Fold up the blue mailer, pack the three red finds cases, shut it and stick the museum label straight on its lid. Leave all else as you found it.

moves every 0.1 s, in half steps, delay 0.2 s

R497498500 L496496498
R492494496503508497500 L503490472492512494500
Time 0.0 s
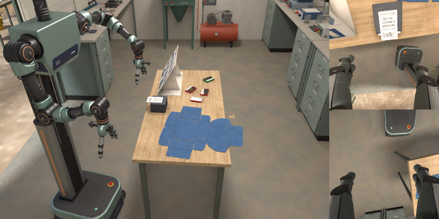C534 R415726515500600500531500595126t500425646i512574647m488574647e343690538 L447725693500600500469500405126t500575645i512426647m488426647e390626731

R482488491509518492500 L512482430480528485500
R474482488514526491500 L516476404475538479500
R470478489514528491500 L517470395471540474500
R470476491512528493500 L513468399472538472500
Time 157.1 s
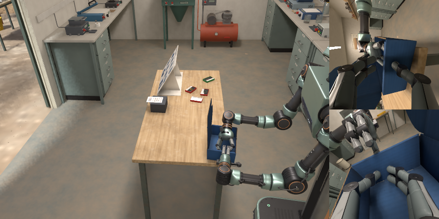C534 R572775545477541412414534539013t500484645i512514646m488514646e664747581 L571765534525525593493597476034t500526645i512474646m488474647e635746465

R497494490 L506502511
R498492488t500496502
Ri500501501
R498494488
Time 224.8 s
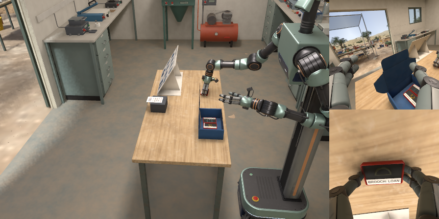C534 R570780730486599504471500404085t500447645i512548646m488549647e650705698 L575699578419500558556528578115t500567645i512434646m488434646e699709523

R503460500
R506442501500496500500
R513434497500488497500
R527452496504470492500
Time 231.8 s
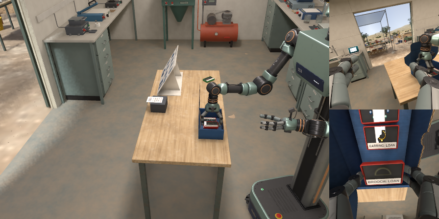C534 R561767600499599484599500488085t500446645i512548646m488548647e641710622 L607699518405500530529528591115t500567645i512434646m488434646e742709504

R503530500
R503524500
R501522502
R501518502
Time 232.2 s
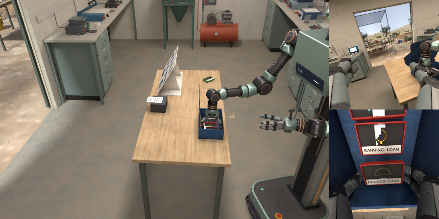C534 R562776599498599484599500488085t500446645i512548646m488548647e641710622 L607699518405500530529528591115t500567645i512434646m488434646e742709504

R501510502
hold
hold
hold
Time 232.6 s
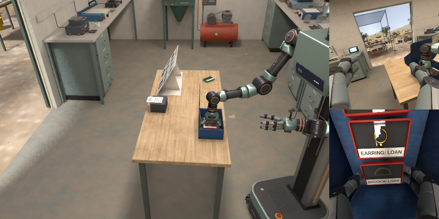C534 R562779600498599484599500488085t500446645i512548646m488548647e640710622 L607699518405500530529528591115t500567645i512434646m488434646e742709504

hold
Rt500508500i500494500m500494500
Rt500500501i500500501m500500501
Rt500498500i500502500m500502500
Rt500498500i500503500m500503500
Rt500497500i500504500m500504500
Rt500496500i500506500m500505500
Rt500499500i500507500
hold
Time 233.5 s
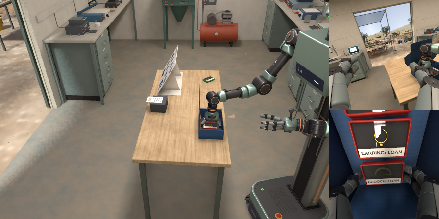C534 R562779600498599484599500488093t500442646i512552647m488553647e640710622 L607699518405500530529528591115t500567645i512434646m488434646e742709504

Rt500502500i500505500
Ri500502500
hold
hold
Ri500499500
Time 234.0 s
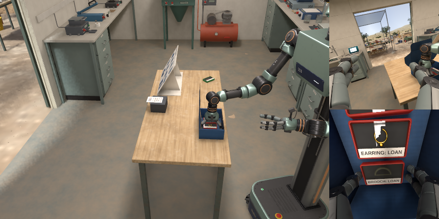C534 R562779600498599484599500488096t500443646i512558647m488555647e640710622 L607699518405500530529528591115t500567645i512434646m488434646e742709504

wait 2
R503478500i500498500 L488498502498506501500t500492500i500509500m500509500
R503454500 L477498503495514504500t500488500i500512500m500513500
R500432500 L471498503494518502500t500489500i500512500m500513500
R502422499 L472498500494516502500t500492500i500512500m500513500
R510416500 L473496499494516502500t500495500i500512500m500513500
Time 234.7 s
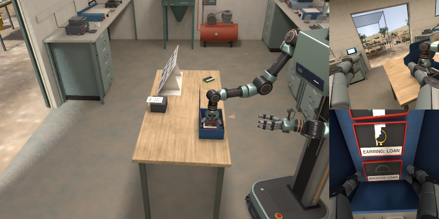C534 R562771600498599484599500488095t500443646i512556647m488555647e641710622 L603699518408500538536531588095t500557645i512445646m488445646e736711497

R523416497499502498500 L473496499493516501500t500496500i500512500m500513500
R541426490490510498500 L475496498493516501500t500494500i500512500m500513500
R553436482478520495500 L475496495493516501500t500492500i500512500m500512500
R554438474464528491500 L475496495493516501500t500491500i500512500m500512500
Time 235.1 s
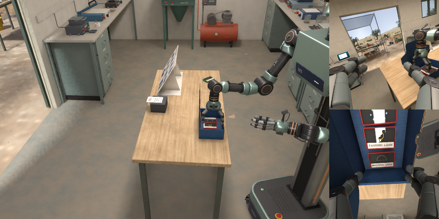C534 R566753598498598482599499484095t500443646i512556647m488555647e644712623 L596698518413501549547536581075t500551645i512458646m488460646e726713487

R543432467455536486500 L475494495494516499500t500490500i500512500m500512500
R538426464449538482500 L475496495494516499500t500491500i500512500m500511500
R536424462448536481500 L475496495494516499500t500488500i500505500m500505500
R535428466448536481500 L475496495494516502500t500488500i500505500m500504500
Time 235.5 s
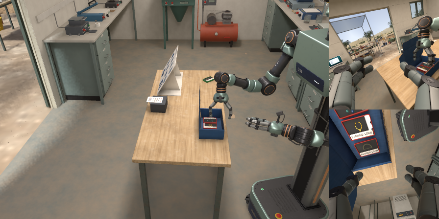C534 R575740592498590457593486465095t500443646i512556647m488555647e650715632 L591698517419503559555539574054t500542646i512470647m488472646e715713480

R531434472448536478500 L475496492494516502500t500488500i500503500
R525446477448536478500 L477498491494516502500t500498500m500503500
R518454480448536475500 L475498489495516504500t500490497i500510498m500509498
R513458484448536475500 L478496489495516504500t500498500i500501500m500501500
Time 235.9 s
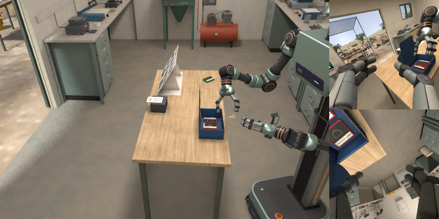C534 R582725584494569428577457453095t500443646i512556647m488555647e658716646 L585697515427505568563543565035t500528646i512476647m488477646e704713477

R511460485448536475500 L480496488495516504500t500490498i500506499m500505499
R513460487448534475500 L483494486495516504500t500500501i500496501m500496501
R514458489448532475500 L484494484495516504500
R516456492451530475500 L487494485495516504500
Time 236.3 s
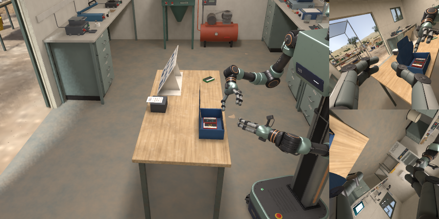C534 R584715580482540410553427457095t500443646i512556647m488555647e670715655 L580697513436505577570546555024t500522644i512481646m488481646e694711475

R518456493453528477500 L489492486495514504500
R510472497470518486500 L494494492497508503500
hold
hold
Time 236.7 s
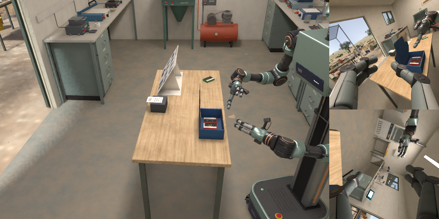C534 R587706578466512407530407478095t500443646i512556647m488555647e681715657 L577696510445506583574550545029t500524645i512477647m488478646e686709474

R503500500498500501500
R503498500
hold
hold
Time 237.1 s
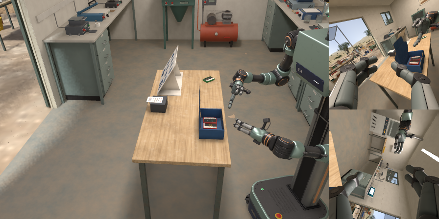C534 R587705578465510407530407479095t500443646i512556647m488555647e682715657 L577696510445506583574550545029t500524645i512477647m488478646e686710474

hold
B502497496
B508489483
B515477465
B521466450
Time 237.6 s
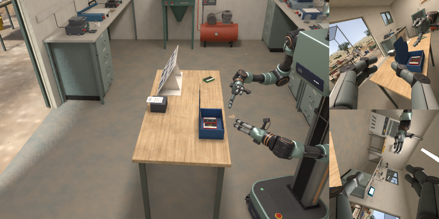C534 R586705581463510408530407478095t500443646i512556647m488555647e681715659 L575696513447506584575550544029t500524645i512477647m488478646e682710476

B526459441
B527457438
B525460441
B521466449
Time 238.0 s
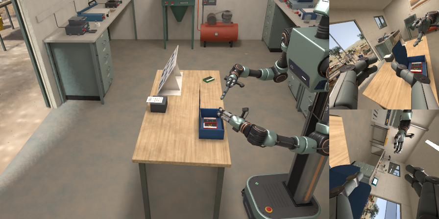C534 R575706618448510415525407474095t500443646i512556647m488555647e684715677 L553696553462507592581550530029t500524645i512477647m488478646e654710497

B514478466
B507489482
hold
hold
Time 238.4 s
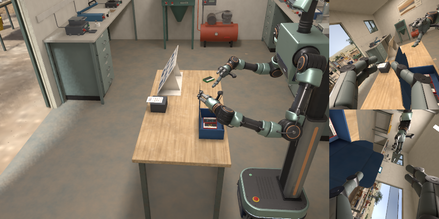C534 R573706642439509421522407472095t500443646i512556647m488555647e687715689 L544696581472507596584550521029t500524645i512477647m488478646e637709512

hold
hold
L499498508
hold
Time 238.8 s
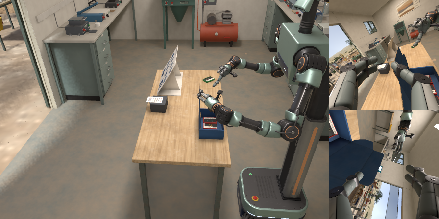C534 R574705640439510421522407471095t500443646i512556647m488555647e687715688 L545696578472506596584550521029t500524645i512477647m488478646e637709512

hold
hold
hold
hold
